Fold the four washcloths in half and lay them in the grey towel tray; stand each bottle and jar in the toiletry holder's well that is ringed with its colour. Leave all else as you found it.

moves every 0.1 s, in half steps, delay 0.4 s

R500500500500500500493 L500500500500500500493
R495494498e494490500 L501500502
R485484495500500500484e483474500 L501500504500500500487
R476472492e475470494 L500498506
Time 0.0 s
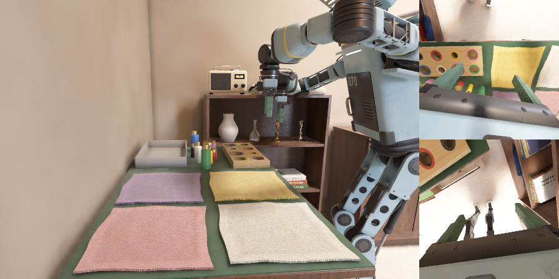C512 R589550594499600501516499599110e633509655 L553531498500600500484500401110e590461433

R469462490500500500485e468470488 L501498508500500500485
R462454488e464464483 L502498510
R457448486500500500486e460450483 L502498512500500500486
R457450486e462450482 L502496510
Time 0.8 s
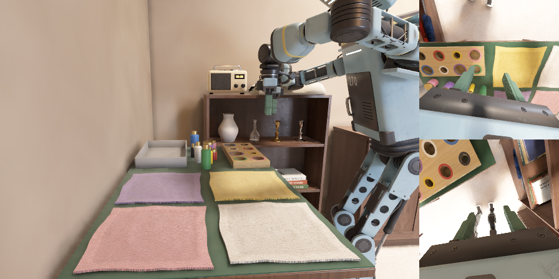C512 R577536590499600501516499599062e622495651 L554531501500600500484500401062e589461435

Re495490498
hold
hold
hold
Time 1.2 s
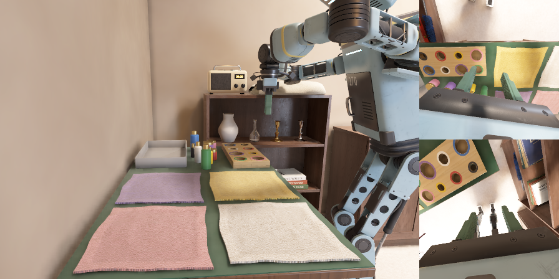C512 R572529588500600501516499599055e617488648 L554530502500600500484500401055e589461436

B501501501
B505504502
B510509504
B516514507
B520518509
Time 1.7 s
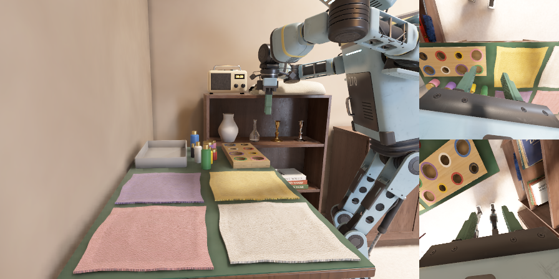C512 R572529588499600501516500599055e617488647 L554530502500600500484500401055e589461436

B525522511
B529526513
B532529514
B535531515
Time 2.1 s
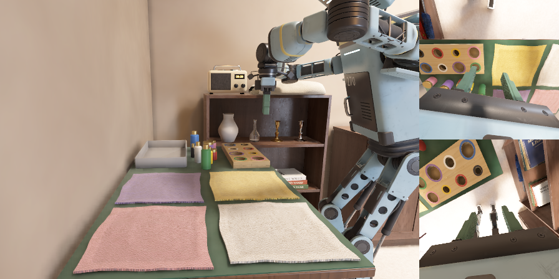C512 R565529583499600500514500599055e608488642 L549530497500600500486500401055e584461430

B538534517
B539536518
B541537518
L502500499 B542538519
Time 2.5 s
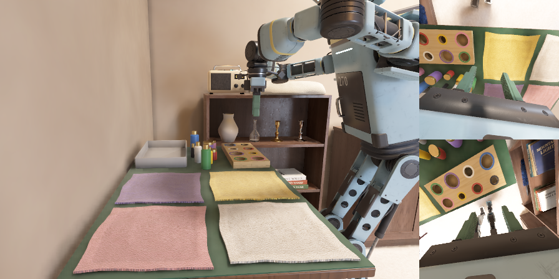C512 R549529569499600500510500599055e588488629 L536530482500600500490500401055e573461415

B542538519
B541538519
B540537518
B539535517
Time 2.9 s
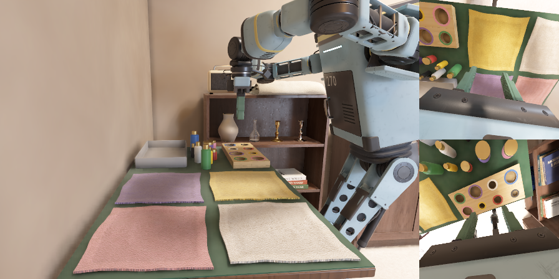C512 R530529551499600500505500600055e569488615 L521530464500600500494500400055e563461401

B537533516
B534531516
B531528514
B528525512
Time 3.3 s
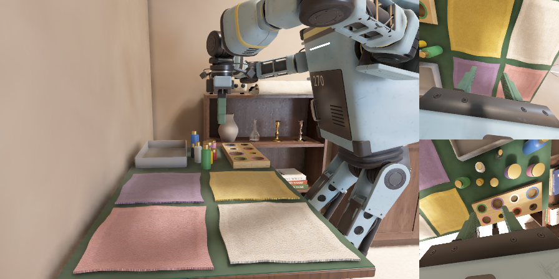C512 R506529526499600501499499600055e539488590 L503530438500600500501500400055e548461376

B523521510
B519517509
B514512507
B509508504
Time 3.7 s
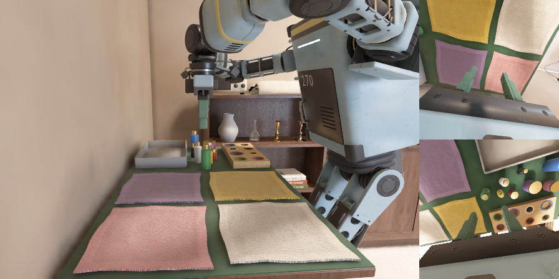C512 R490529507499600501494499600055e521488573 L491530419500600500505500400055e539461360

B504504501
hold
hold
hold
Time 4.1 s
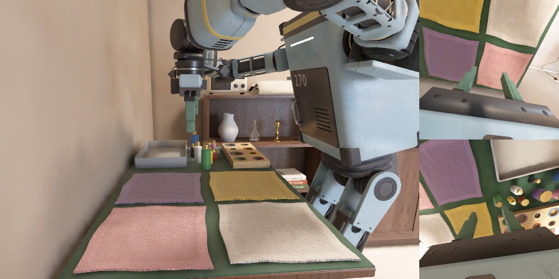C512 R482529497499600501492499600055e513488565 L486530409500600500508500400055e535461352

hold
hold
R497504497500494500500 L497504503500494500500
R494506496500486500500 L495506508500486500500
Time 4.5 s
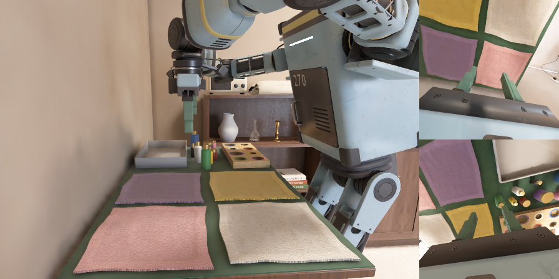C512 R482529496499600500492500600055e513488565 L486530409500600500508500400055e535461352

R489510493500480500500 L489510510500480500500
R486514490500476500500 L485512512500476500500
R484516486500472500500 L485514516500472500500
R483516487500468500500 L483516519500468500500
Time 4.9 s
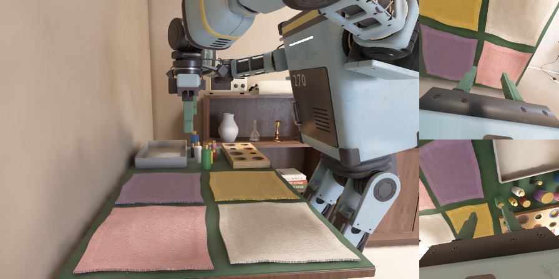C512 R482530496499600500489500599055e512489564 L485531409500600500511500401055e534461353

R483516487500466500500 L483516519500466500500
R483518487500466500500 L483516517500466500500
R482518485500468500500 L481516518501468502500
R483518487500468500500 L481516519501468502500
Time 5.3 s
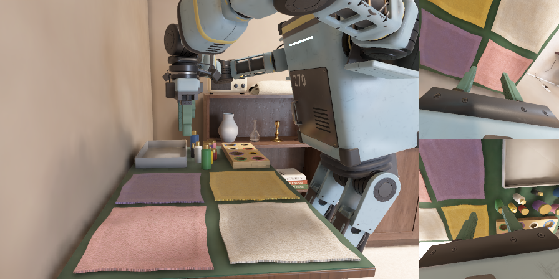C512 R479532493499600500470500595055e511489561 L482533412500600500530500405055e531462357

R483516487500466500500 L483516519500466500500
R483516487500468500500 L483516517500466500500
R483518487500468500500 L483518519500468500500e485502524
R483518487500466500500e495498485 L483516517500468500500
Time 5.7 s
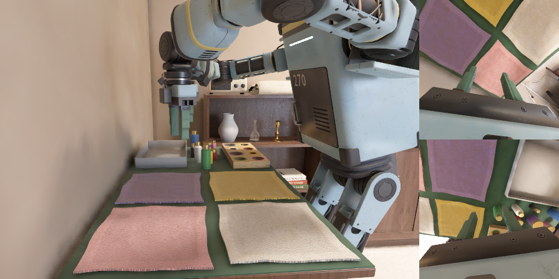C512 R475536491500600500447500585055e510490557 L478537416500600500553500415055e527464362

R483516487499466503500 L481516519501468502500
R480514486499468503500 L481514519501468502500
R483518487500468500500 L483518517500468500500
R483518487500468500500 L483516517500466500500
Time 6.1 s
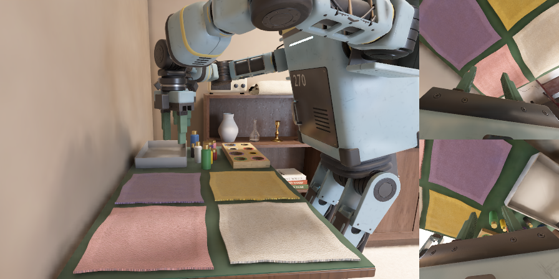C512 R471540488500600500427500568055e509491553 L474541420501600500573499431055e524466367

R483518487500468500500 L483516517500466500500
R483518487500466500500 L483516519500468500500
R482516485500466500500 L483516519501468502500
R483516487500468500500 L483516519501468502500
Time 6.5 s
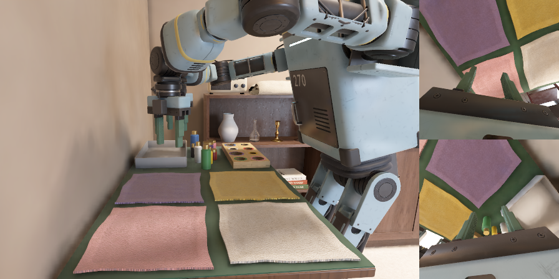C512 R467544485500600500412500548055e508491549 L470545424500600500587500452055e521468372

R483516487500468500500 L481516518500468500500
R483518487500468500500 L483516517500468500500
R483516487501470502500 L485514518500470500500
R486514490501474502500 L486512516500474500500
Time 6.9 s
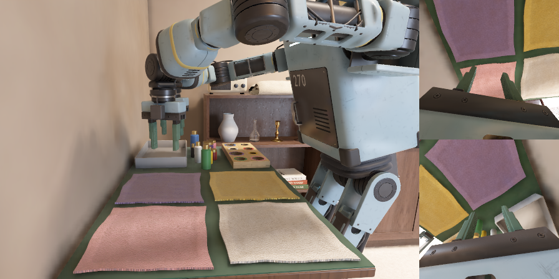C512 R463548482500600500403500524055e507492544 L467548428500600500597500475055e519471378

R490510491500478500500 L490510512501478502500
R492508495500484500500 L492508507501484502500
L495504504500492500500
hold
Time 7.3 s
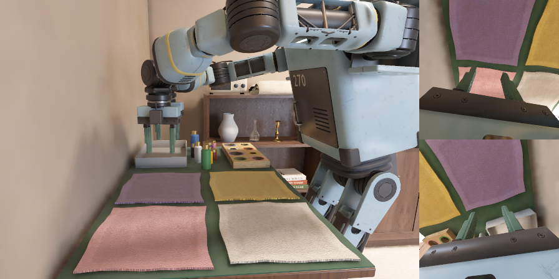C512 R459551479500600501400500501055e507493539 L463551432501600500600499499055e517474384

hold
R500500500
R500504500 L500504500
R502520499499500498500e498526501 L502520499501500497500e496520495
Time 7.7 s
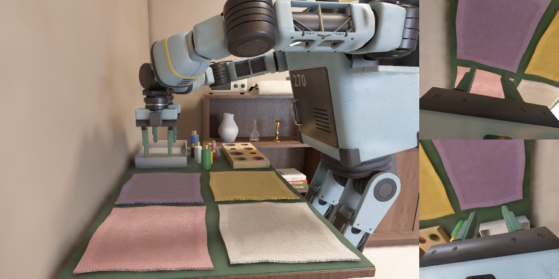C512 R458553478500600501400500492055e506493537 L461553433500600500600500509055e517475386

R506540498499498496500e494566502 L504542501e488550485
R506556498e493594505 L504558499501500496500e483572476
R500552500500500500500e493594505 L500552500e485574476
R498544501e494582502 L498542501e488566479
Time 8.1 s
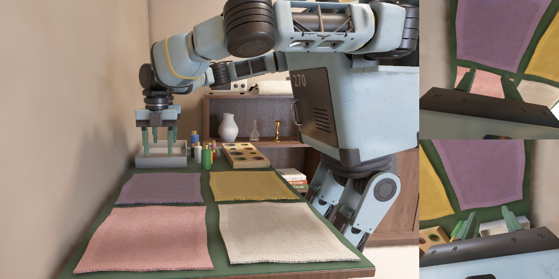C512 R458554478500600500400500492055e506495537 L461554433501600500600499508055e517476386

R498534501e492568503 L500534500499500503500e489556481
R497528499e492562501 L498530501e489552483
R497528499501500502500e494566500 L498530501e492556484
R497524499e495566498 L498524501501500502500e494558483
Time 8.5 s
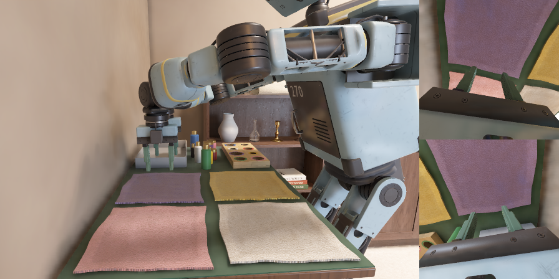C512 R459567478502600500400502491055e505515538 L462567433503600500600497508055e514492381

R496508499501500502500e496548495 L496508499e495542487
R497496499e501522496 L497496499e500520494
R499496498499500503500
hold
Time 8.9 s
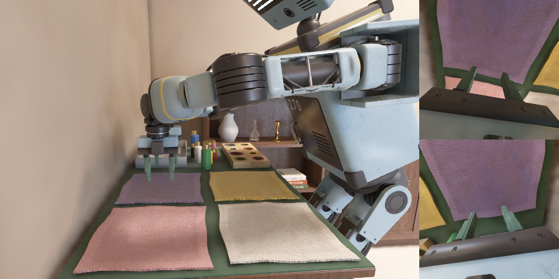C512 R458573478501600500400501491055e504530538 L462573433501600500600499508055e512505377

L501506502500500500500
hold
Re497490503
Re490476512
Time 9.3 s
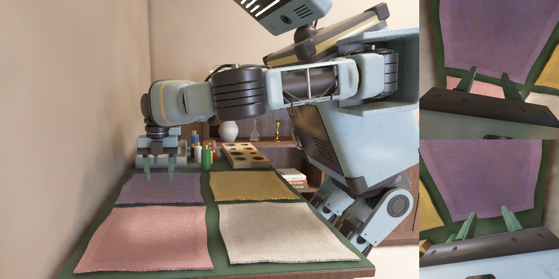C512 R458572478500600500400500492055e504532537 L461572433500600500600500508055e512507376

Re485464516
R501502502e485460516
Re486458514
Re487458511
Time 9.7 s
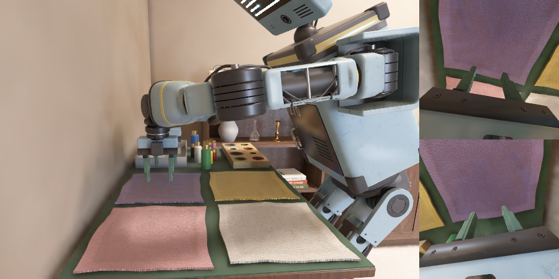C512 R458573478500600500400500491055e503530539 L461573433500600500600500508055e512507377

Re488458509
R499500503e489462506
Re494480502
hold
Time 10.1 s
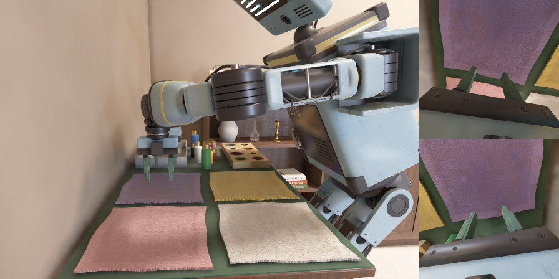C512 R458573478500600500400500491055e500521542 L461573433500600500600500508055e512507376

hold
hold
R500502500502500499500 L500502500
R500506500 L500506500
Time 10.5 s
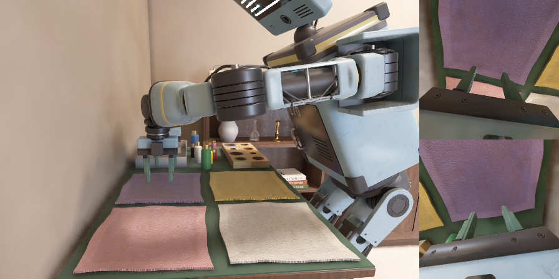C512 R458573478500600500400500491055e499516543 L461573433500600500600500508055e512507377

R500510500500500500500 L500510500
R500512500 L500512500
R500512500 L500512500
R500512500 L500514500
R501512502 L500512500
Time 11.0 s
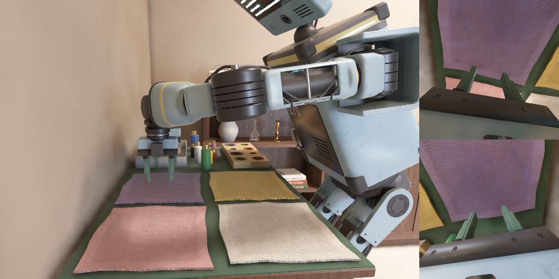C512 R458574478500600500400500491055e499517542 L461574433500600500600500508055e512508377

R501512502 L502512499
R500512500 L500512500
R500512500 L500512500
R500512500 L500510500498500501500
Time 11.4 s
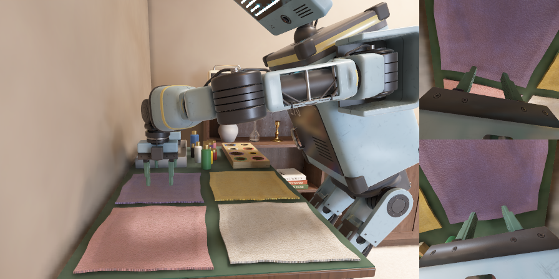C512 R458576478500600500400500491055e499518542 L461577433500600500600500508055e512509377

R501512502 L500512500
R500512500 L500512500
R500512500 L502512499
R500512500 L500512500
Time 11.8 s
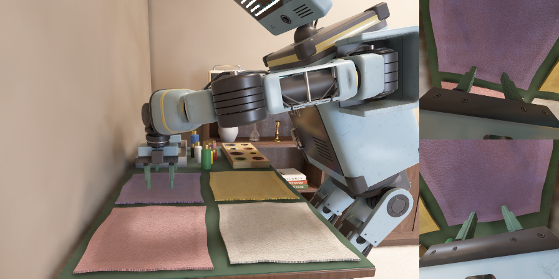C512 R458579478500600500400500491055e500519542 L461579433500600500600500508055e512510377

R501512502 L500512500
R501512502 L500512500
R498510501 L500510500
R498510501 L500510500
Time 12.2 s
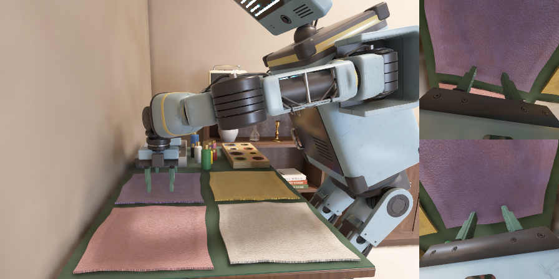C512 R458582479500600500400500491055e500520542 L462582433500600500600500508055e512511378

R500512500 L500512500
R500512500 L502512499
R500512500 L502512499
R501510502 L500510500
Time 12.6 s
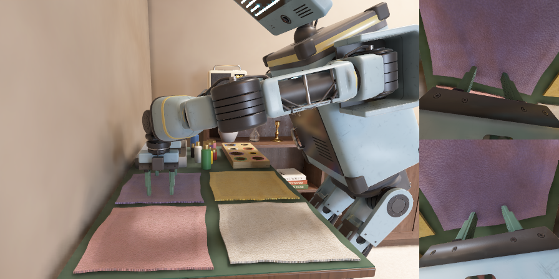C512 R458584479500600500400500491055e500521542 L462584433500600500600500508055e512513378

R500500500 L500500500
L500498500
hold
hold
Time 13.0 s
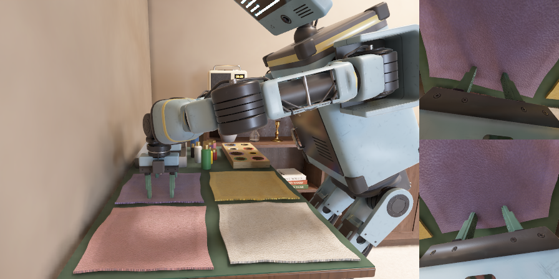C512 R458586479500600500400500491055e501522542 L462586433500600500600500508055e512514379

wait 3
R501502502 L501504502
R501504502 L501506502
R500506500 L500506500
L500508500
R500506500
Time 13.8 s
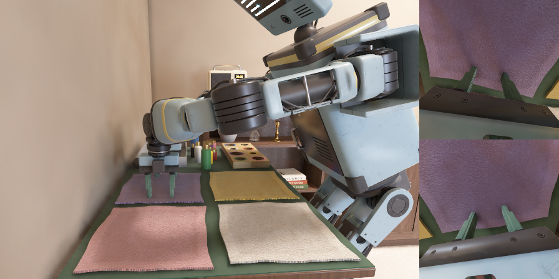C512 R458585479500600500400500491055e501522542 L462585433500600500600500508055e512514379

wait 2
R501508502500502500493 L501506502500500500493
hold
R500506500 L500508500
R500506500
R500506500500500500494 L500506500500500500494
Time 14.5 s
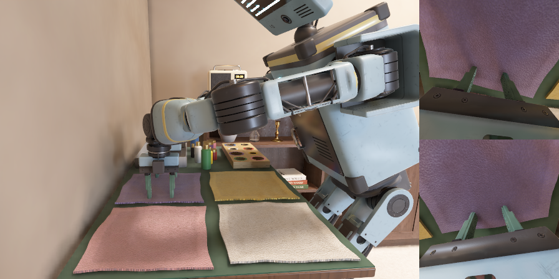C512 R458586479500600500400500491055e501523542 L462586433500600499600500508054e512514379

hold
R500506500501500497494 L500506500500500500494
hold
R498506501500500500494 L497508499500500500494
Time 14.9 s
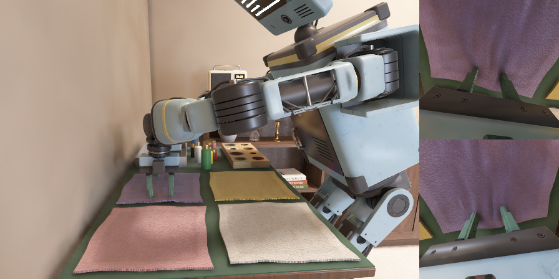C512 R458586479500600500400500492043e501523542 L462586433500600499600500508043e512514379

hold
R500508500500500500494 L500506500500500500495
hold
R501506502500500500494 L499508498500500500493
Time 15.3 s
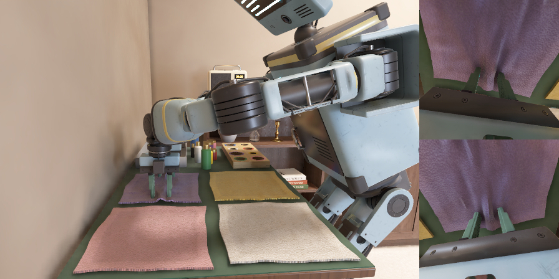C512 R458586479500600501400500492032e501522541 L462586433500600499600500508032e512514379

hold
R498508501500500500494 L499506498500500500494
hold
R500506500501500497494 L499508498500500500494
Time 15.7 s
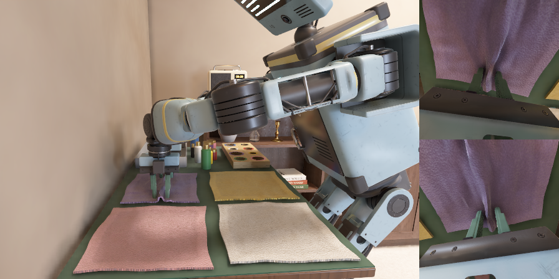C512 R458586479500600500400500492021e501523542 L462586433500600500600500508021e512514379

hold
R500506500500500500497 L500508500499500498497
hold
hold
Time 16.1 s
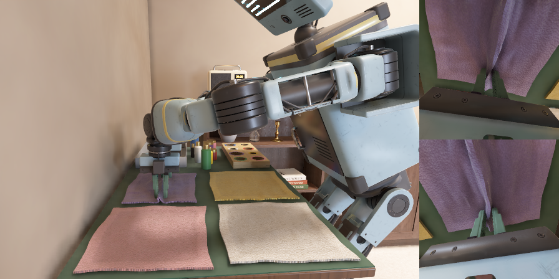C512 R458586479500600500400500492011e501523541 L462586433500600500600501508010e512514378

L500506500500500500500
R501508502
L502508499
hold
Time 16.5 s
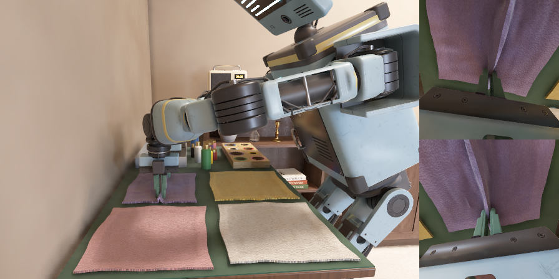C512 R458586479500600500400500492007e501523542 L462586433500600500600500509006e512514379

R500506500
hold
hold
hold
hold
hold
hold
hold
R501508502
hold
R501506502
hold
hold
hold
hold
R500508500
hold
hold
R501506502
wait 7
R500508500
hold
hold
R501506502
hold
hold
hold
hold
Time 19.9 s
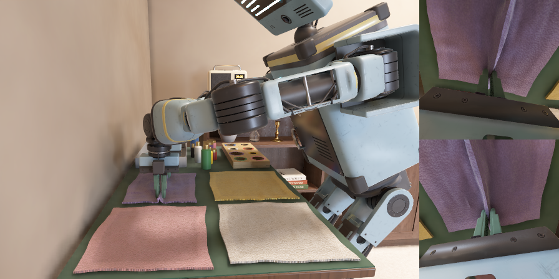C512 R458586479500600500400500492007e501523542 L462586433499600500600501508006e512514379

hold
R500508500
hold
hold
hold
R501506502
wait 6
R500508500
hold
hold
R501498502 L500500500
R501488502 L500490500
R498478501 L502478499
R499466498 L502466499
R500460500 L500460500
R500456500 L498456501
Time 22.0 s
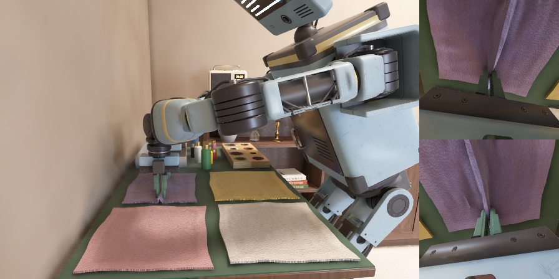C512 R458585479500600500400500492006e501522542 L462585433500600500600500508006e512513378

R498454501 L500456500
R500456500 L500456500
R500456500 L500456500
R500458500 L500456500
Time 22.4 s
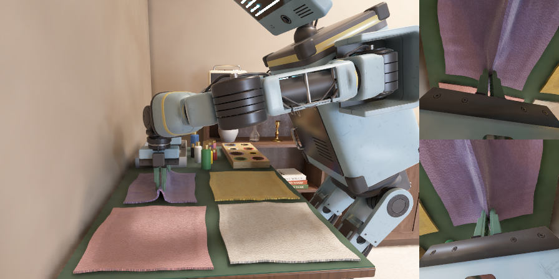C512 R458577479500600500400500492006e500519543 L462578433500600500600500508006e512509377

R500456500 L500456500
R500456500 L500456500
R500456500e494470500 L500456500
R498456501e494468500 L500456500
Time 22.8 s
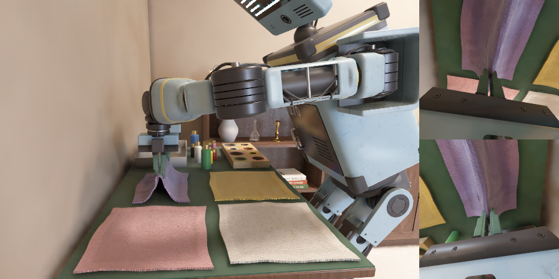C512 R458568479500600500400500492006e499515543 L462568433500600500600500509006e511504376

R500456500e496474499 L500454500
R500456500e497482497 L500456500
R500454500e497480497 L500454500501500497500
R500458500 L500456500
